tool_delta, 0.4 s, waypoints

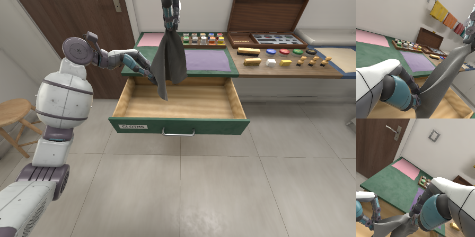R -27 142 503, 0 100 -1, 2 1 100, 0, tips 21 49 154, 30 62 155, 3 60 153. L -117 328 497, 78 57 -26, -30 -3 -95, 0, tips 21 -50 154, 31 -66 155, 3 -61 155. Base. Camera 1222, 0 79 62, 100 0 0

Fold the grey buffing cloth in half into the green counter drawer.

R493511517500500500500t506540481i498475488m503490494 L485496475504482495500t506459480i497526487m504513493 B500500500
